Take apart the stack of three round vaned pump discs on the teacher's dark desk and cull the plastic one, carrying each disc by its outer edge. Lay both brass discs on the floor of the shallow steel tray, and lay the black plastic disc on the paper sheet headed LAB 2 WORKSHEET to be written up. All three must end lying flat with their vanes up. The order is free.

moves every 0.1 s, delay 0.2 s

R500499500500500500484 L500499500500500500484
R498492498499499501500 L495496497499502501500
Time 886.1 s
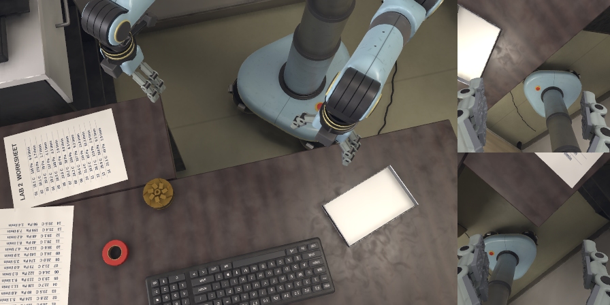C573 R446711359500600500416500554104e489653425 L547700319499600500416499554104e590665382

R495481494497498502500 L487491491498505503500
R492470491495498502500 L476483485497509506500
R490463488494497503500 L468477480496512508500
R489459486493496504500 L463474479495513509500
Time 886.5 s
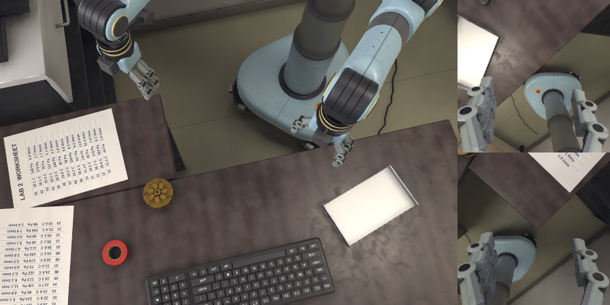C573 R444703356498600496414501552088e488653425 L542696315495600498420497560088e588663379

R489458486493496503500 L460473480494514510500
R489457486493496503500 L459472482494514511500
R489457486493497504500 L458471483494514510500
R489458486493497504500 L457471485494514510500
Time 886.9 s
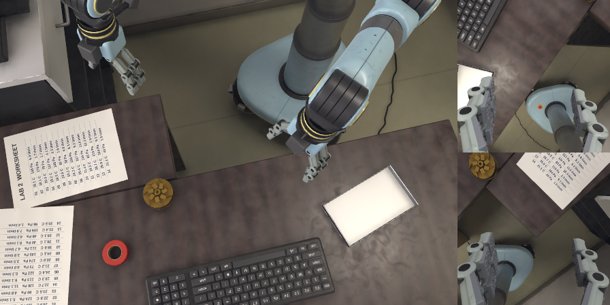C573 R439685350494599485412501547088e485649423 L525685306480598493435492575088e581655372

R489458487493496503500 L456471488494515511500
R488457487493496503500 L456471491495515511500
R488457486493496504500 L455471493495514510500
R489458486493496504500 L454471495494514510500
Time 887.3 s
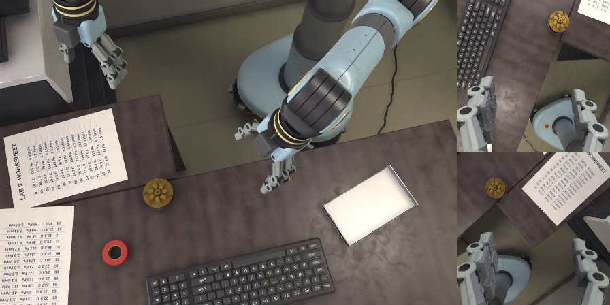C573 R434667344490596475409501542088e481643420 L506673301464593491454491588088e574644365

R490459486493497504500 L454471497494514511500
R491464489494497503500 L455471499494514511500
R494473492495498502500 L455471501494514510500
R496485496497499501500 L456472504494514510500
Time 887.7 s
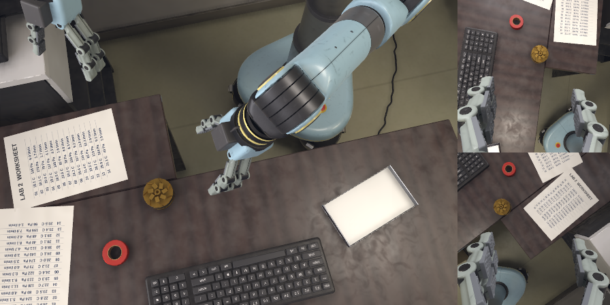C573 R430652338486593466407500538088e478637417 L489662299451587493472493596088e569635361

R498494499 L458474506495513510500
L466479505496511508500
L476484504497507506500
L487491503498504504500
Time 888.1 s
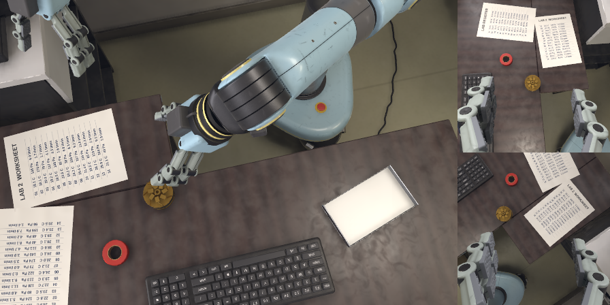C573 R428646337486591462407500536088e476633415 L469650301438579498495498600088e562616356

L495496502
hold
hold
hold
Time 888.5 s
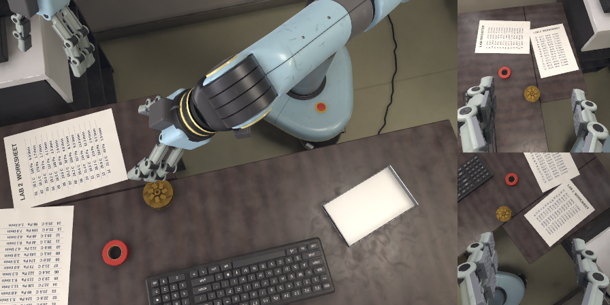C573 R429646337486591462407500536088e476633415 L465648301436577499498500600088e561612356

hold
hold
R501499501
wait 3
R500500500 L501501500
R500502500e500504500 L500503500e500503500
R501506500e500508500 L500507501e500507500
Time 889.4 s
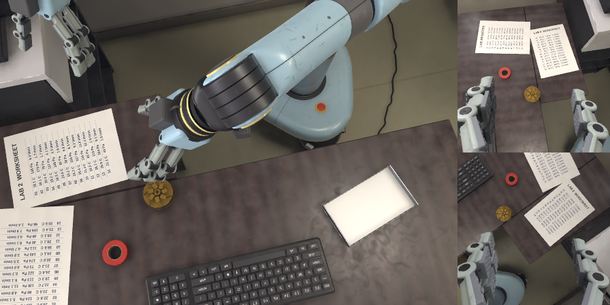C573 R429646337486591462407500536088e476633415 L465648301436577499498500600088e561612356

R501511501e500512500 L500510501e500511500
R500514501e500515500 L500513500e500515500
R500517501e500518500 L501517500e500519500
R500520500e500520500 L501520500e500521500
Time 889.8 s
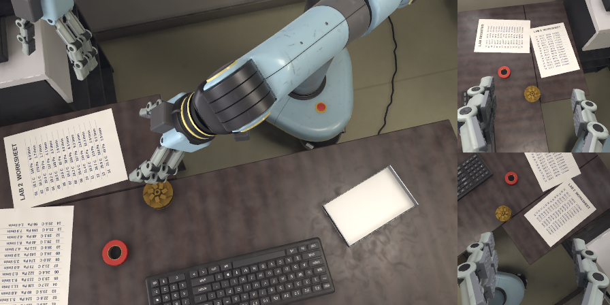C573 R429651337486591462407500536088e476638415 L465653301436577499498500600088e561617355

R500523500e501522500 L500523501e500522500
R501525500e501524501 L500525501e500523500
R501523500e501523500 L500524501e500523500
R500520500e500521500 L501521500e500522500
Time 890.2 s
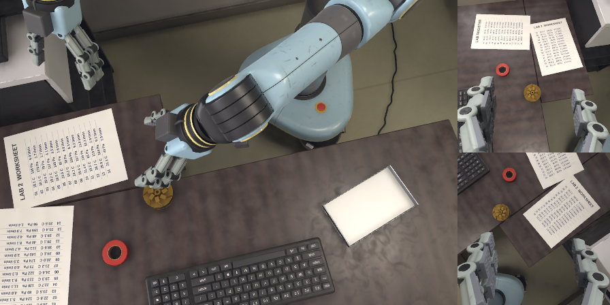C573 R429661337486591462407500536088e476647416 L465663301436577499498500600088e561627356

R500518501e499520500 L501519500e500521500
R500517501e499520499 L501517501e499521500
R501519501e500521499 L500519501e499522500
R501519500e500521499 L500519501e499522500
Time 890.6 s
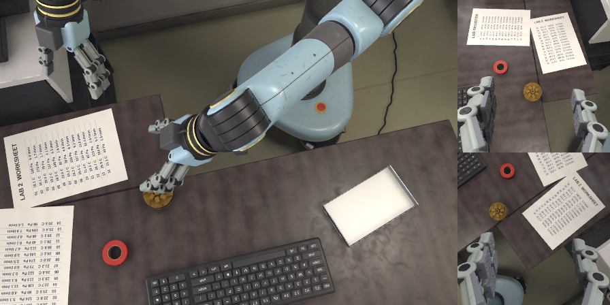C573 R429669337486591462407500536088e476654416 L465671301436577499498500600088e561634356

R501518500e500520499 L500518500e499521500
R500519500e499520499 L500519500e499521499
R500520501e499521499 L500520501e499522499
R500520501e499521499 L500519501e499523500
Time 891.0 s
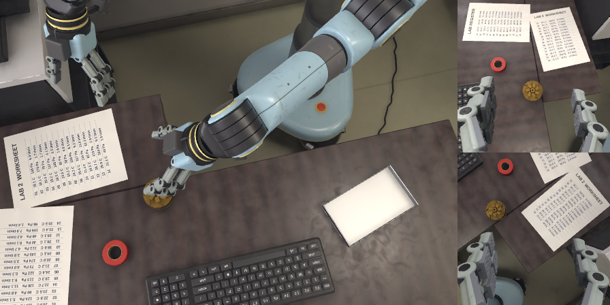C573 R429678337486591462407500536088e476665415 L465680301436577499498500600088e560646356

R500519500e499521499 L501518500e499523500
R501518500e499521499 L501519500e499523499
R501518500e499521499 L501520500e499523499
R500519500e499521499 L500519501e499523500
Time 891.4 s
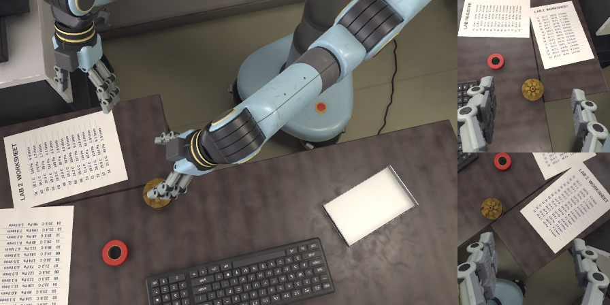C573 R429687337486591462407500536088e476674415 L465689301436577499498500600088e560656356

R500520501e499521499 L500519501500500500500e499523500
R500520501e499522499 L500520500e499523499
R501519500e499522499 L501520500e499524499
R501519500e499521498 L501519500e499524500
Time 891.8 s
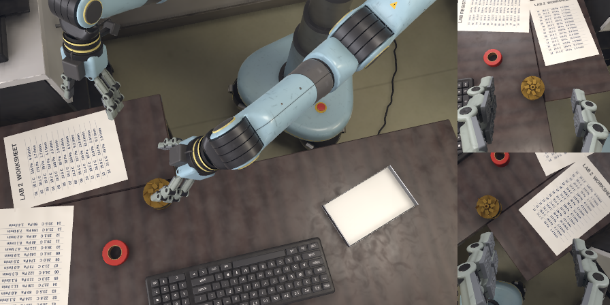C573 R429696337486591462407500536088e475684415 L465698301436577499498500600088e560666356

R500518500e499521499 L500518501e499523500
R500519501e499521499 L500519501e499523500
R500519501e499521499 L500519500e499523499
R501519501e499521498 L501519500e499523499
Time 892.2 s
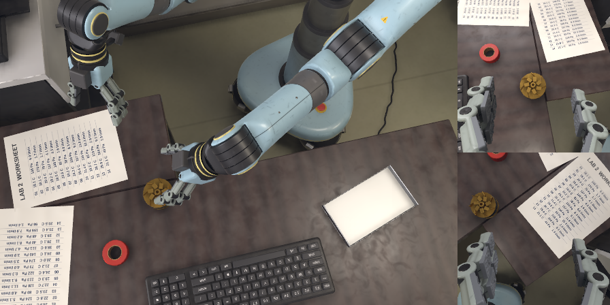C573 R429703337486591462407500536088e475691415 L465705301436577499498500600088e559674356

R501518500e499521498 L501518501e499523500
R500517500e499520498 L500517501e498523500
R500519500e499521498 L500518501e498523499
R500520501e499522499 L500519500e499524499
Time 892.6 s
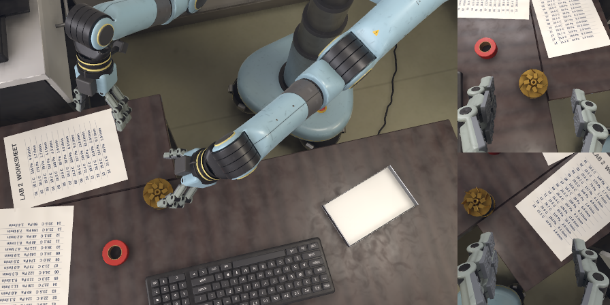C573 R429711337486591462407500536088e475700414 L465713301436577499498500600088e559684356

R501518501e499522498 L500518500e498524499
R501518500e498522498 L500519501e498525499
R500520500e499522498 L500519501e498525500
R500520500e498522498 L500520500e498524499
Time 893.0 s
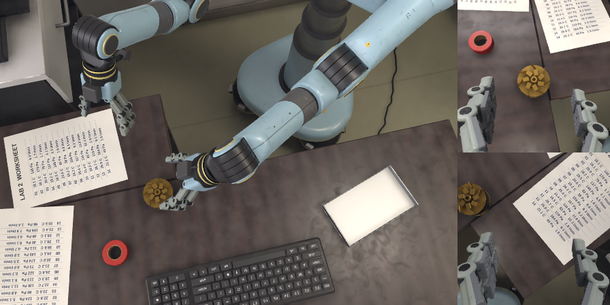C573 R429721337486591462407500536088e474712414 L465723301436577499498500600088e558697355

R500519501e498522498 L500519500e498525499
R501518501e498522498 L501518501e498525499
R500517500e498522498 L501517501e498524500
R500516500e498521497 L500516500e498523499
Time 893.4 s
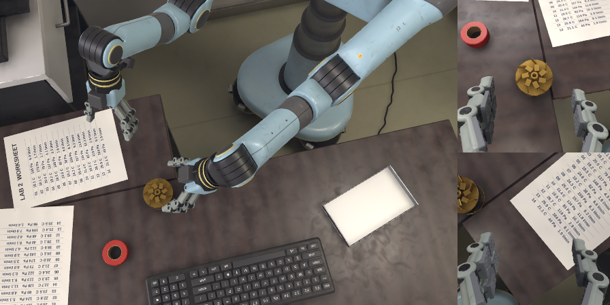C573 R429729337486592462407500536088e474722413 L465731301436577499498500600088e557708355

R500515500e497521496 L500515500e497523499
R501511500e497518496 L500511500e497521499
R501507501e498513497 L501507500e498514499
R501503501e499506499 L501503500e499507500
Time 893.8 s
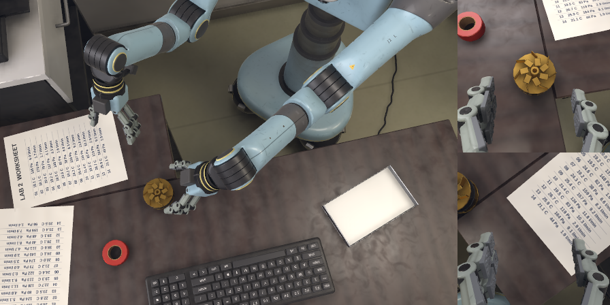C573 R429736337486591462407500536088e472730412 L465738301436577499498500600088e556718355

hold
L500501501
R500501500 L500501501
hold
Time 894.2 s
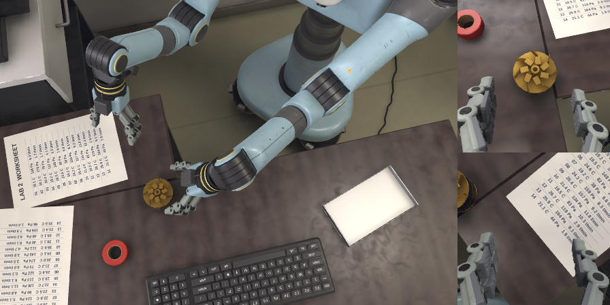C573 R429736337486591462407500536088e472732411 L465738301436577499498500600088e556720355

hold
L491502501
L483503501
L481504501499501500500
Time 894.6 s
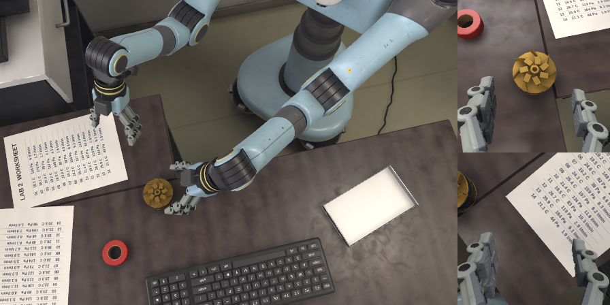C573 R429737337486591462407500536088e472732411 L465739301436577499498500600088e556719355

L484506501
L487508500
L489510500
L491510501
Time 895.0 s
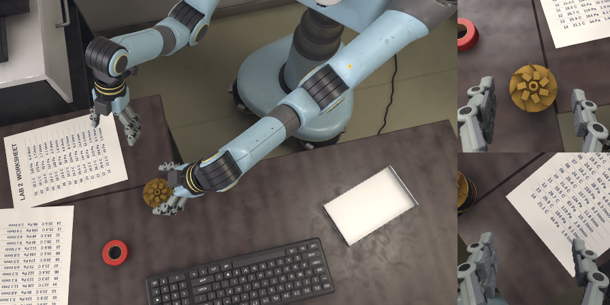C573 R429737337486591462407500536088e472732411 L457741301436577499499500600088e553712354

L493508501
L496504500
hold
hold
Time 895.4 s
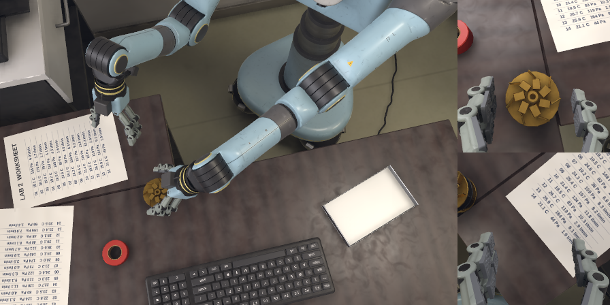C573 R429737337486591462407500536088e472732411 L453745301436577499499500600088e552706352

L501500500500500500479
hold
hold
hold
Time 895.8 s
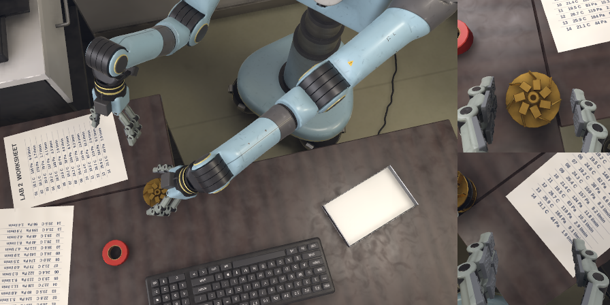C573 R429737337486591462407500536088e472732411 L454745301436577499499500600083e552706352

hold
hold
L503489500500500500495
L509478499
L520477496500501500500
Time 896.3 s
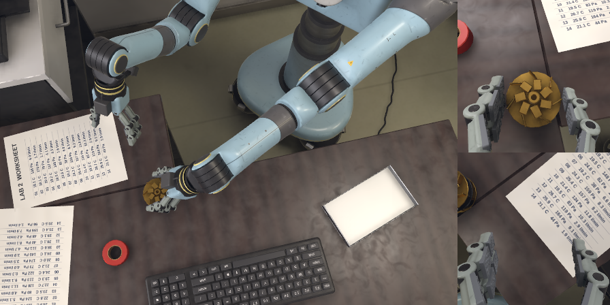C573 R429737337486591462407500536088e472732411 L454744301436577499499500600070e552707352

L531484493500503500500
L542491489501505500500
L549494486501506500500
L552496485501507500500
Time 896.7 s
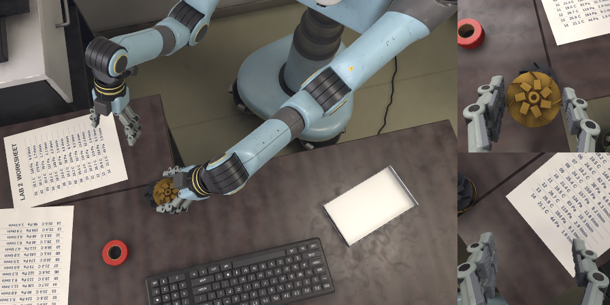C573 R429737337486591462407500536088e472732411 L466737298436577501503501600070e557716351

L552496485500507500500
L552496485500507500500
R502499499 L552496486500507500500
R508500492 L553497487501507500500
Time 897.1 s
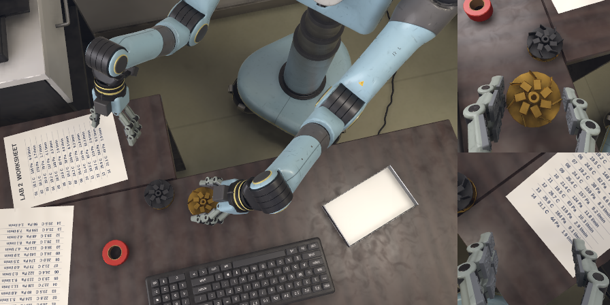C573 R429737337486591462407500536088e472732411 L488735292436577507512501599070e569725345

R515502483 L554498488501507500500
R520503476 L554498490500507500500
R523504472 L554499493500507499500
R524504472 L554499495500507500500
